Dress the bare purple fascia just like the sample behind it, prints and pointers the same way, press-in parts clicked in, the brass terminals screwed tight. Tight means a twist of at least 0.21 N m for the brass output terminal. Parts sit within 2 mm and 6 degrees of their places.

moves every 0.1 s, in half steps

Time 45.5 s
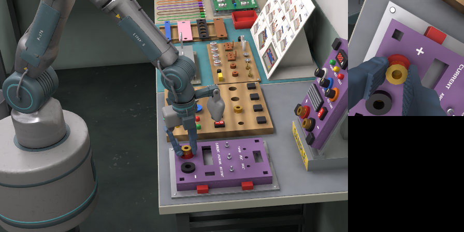C533 R494744580508600504599492511025e426612600

R494498490500618498500
R492498492500618498500
R490498492500618498500
R487498495499618498500
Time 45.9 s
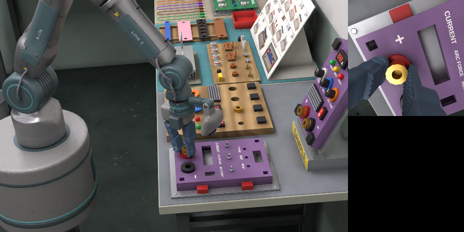C533 R493744577508600497574492433025e425612601

R488498497499614498500
R487498499499598499500
R490498501498578499500
R493498502498544499500
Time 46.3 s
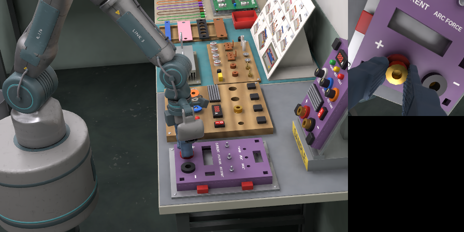C533 R491744577505600493523492403025e425611602

R497498503498516500500
hold
hold
R500498502498500500512
hold
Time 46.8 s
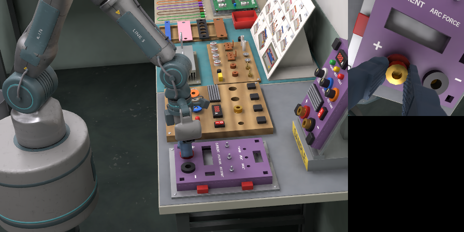C533 R491744577505600493516492402026e425611602

hold
R497496504
hold
R498496500
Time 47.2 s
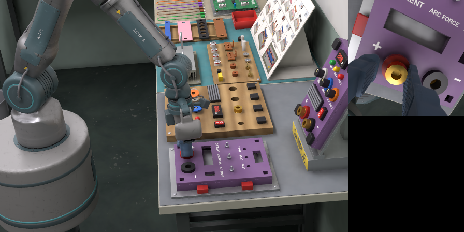C533 R491744576505600492516491402037e425611602

R499496496500496500500
R503498496500472500500
R508498501500444500500
R511498507500414500500
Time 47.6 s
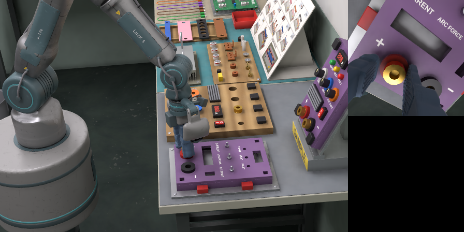C533 R492744576506600493535491407037e425612601

R512498509500394500500
R510498511500386500500
R508498515500384500500
R506498518501382502500
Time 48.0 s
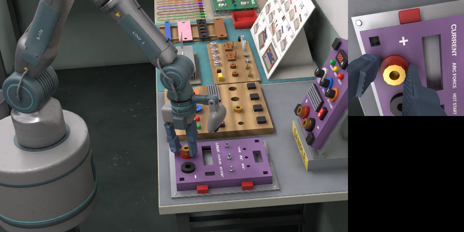C533 R495744579509600500595491469037e426612601

R502496519503382501500
R498496519502384500500
R494498518500384500500
R490498518500384500500
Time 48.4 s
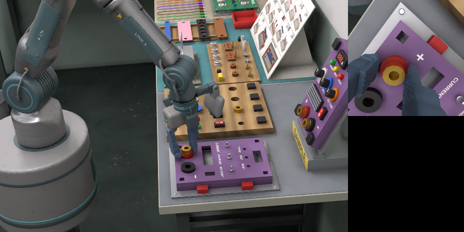C533 R495744582505600507586492550037e427613600

R488498517502384501500
R486496512502384501500
R484498509500382500500
R481498506500384500500
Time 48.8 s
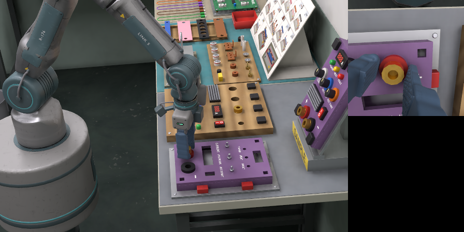C533 R492744584499600509519492598037e428613600

R478498503501384502500
R480496500500384502500
R482498496500384502500
R484498492499384502500
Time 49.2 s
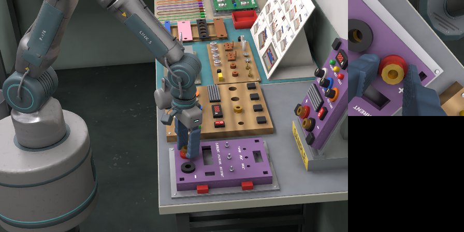C533 R489744584493600506449491586037e429613601

R484498488500384500500
R487496488500384500500
R490496485498386501500
R495496487498402501500
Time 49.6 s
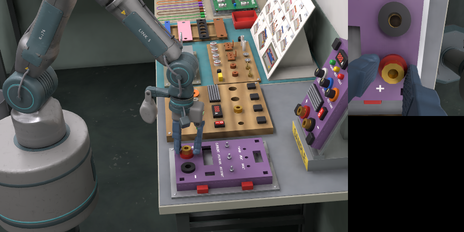C533 R486744581491600497401491510037e428613602

R498498488500424500500
R502498494500458500500
R504498500500486500477
hold
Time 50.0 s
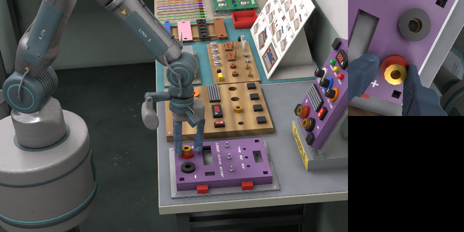C533 R487744580492600496402491484037e428613602

hold
hold
hold
hold
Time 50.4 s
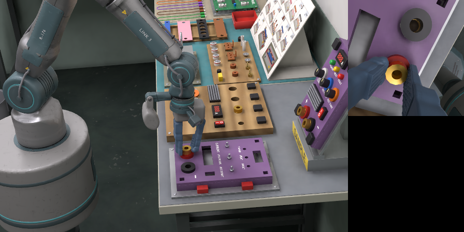C533 R487744580492600495402491484026e428613602

R498496502500504500500
R497496504500528500500
R497496508498558500500
R499496510498586498500
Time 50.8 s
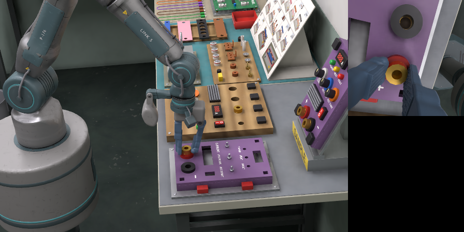C533 R487744581491600497401491511026e428613602

R500496512500606498500
R502496512502616498500
R505496511502618499500
R506496508500618500500
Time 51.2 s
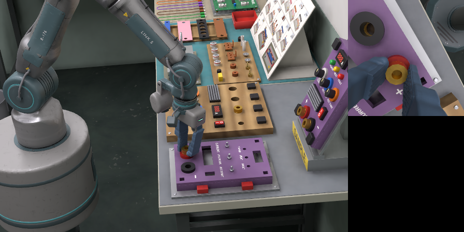C533 R489744583492600505440491580025e429614601

R507496507500618500500
R509496505501618498500
R508496501501618498500
R508496499500618498500
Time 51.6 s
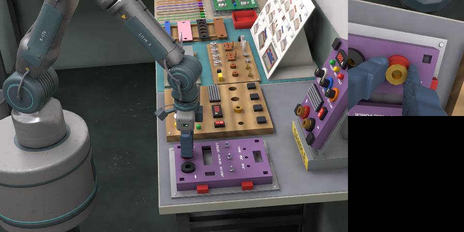C533 R492744583497600509509491599025e429614600

R508496497500618500500
R505496494500618500500
R503496494499618498500
R501496492499618499500
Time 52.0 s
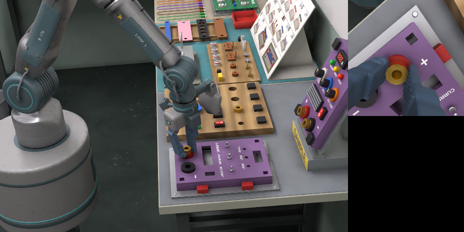C533 R494744581505600507586492551025e427613599

R499496492500618500500
R496496489501620498500
R494496490500618498500
R492496492500618498500
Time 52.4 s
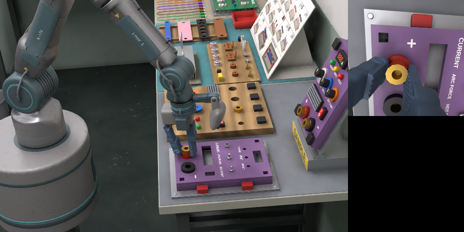C533 R494744579509600502598492480025e426612600

R490496492500618498500
R487496495499618498500
R488496497499614498500
R487496499499600499500
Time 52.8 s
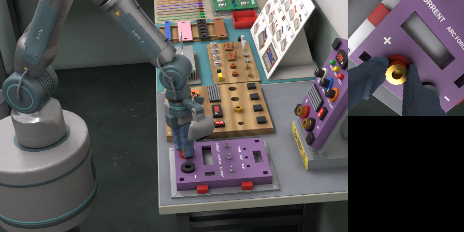C533 R492744577507600495551492414025e425612601

R490496501498578499500
R493496502499546497500
hold
hold
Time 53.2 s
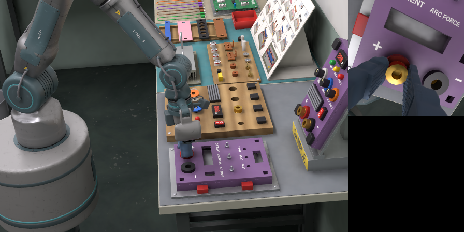C533 R491744577505600493516492402025e425611602

hold
R500496502498500500512
hold
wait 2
R497496504
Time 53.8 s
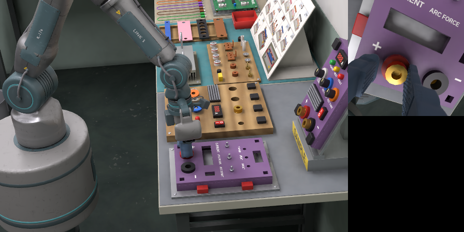C533 R491744576505600492516491402038e425611602

hold
R498496502
R498496498
R501496496500484500500
R506498499500458500500
